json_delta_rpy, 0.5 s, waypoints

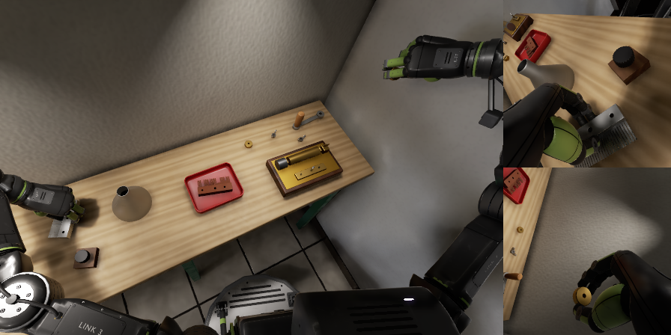R 540 -252 409, 66 -4 -75, 14 99 7, 20, tips 16 29 124, 24 65 125, 7 63 125, -10 43 56, -22 42 51. L 399 577 33, 1 10 -100, 10 99 10, 19, tips 16 -30 124, 24 -65 125, 6 -65 125, -10 -43 56, -22 -42 51. Base. Camera 111 175 799, 47 -15 -87, -12 -99 10

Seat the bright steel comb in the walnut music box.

{"right": {"position": {"x": 0.7, "y": 0.1, "z": -0.4}, "rotation": {"roll": -0.1, "pitch": 0.0, "yaw": 0.3}, "grip": 0.06, "thumb": {"thumb_x": 2.1, "thumb_y": 13.0, "thumb_z": -3.2}, "index": {"index_x": -2.1, "index_y": -8.9, "index_z": -2.9}, "middle": {"middle_x": -0.6, "middle_y": -4.7, "middle_z": -2.5}, "ring": {"ring_x": -0.5, "ring_y": -0.5, "ring_z": 0.5}, "little": {"little_x": 0.3, "little_y": 0.0, "little_z": 0.0}}, "left": {"position": {"x": 0.2, "y": 1.3, "z": -9.7}, "rotation": {"roll": 0.1, "pitch": 0.0, "yaw": 0.1}, "grip": 0.05, "thumb": {"thumb_x": 0.8, "thumb_y": -15.3, "thumb_z": -4.9}, "index": {"index_x": -0.6, "index_y": 6.3, "index_z": -1.8}, "middle": {"middle_x": -0.4, "middle_y": 8.3, "middle_z": -3.4}, "ring": {"ring_x": -0.1, "ring_y": -0.2, "ring_z": -0.3}, "little": {"little_x": 0.4, "little_y": 0.0, "little_z": 0.0}}, "base": {"forward": -0.1, "left": 0.3, "turn_left": 0.0}}
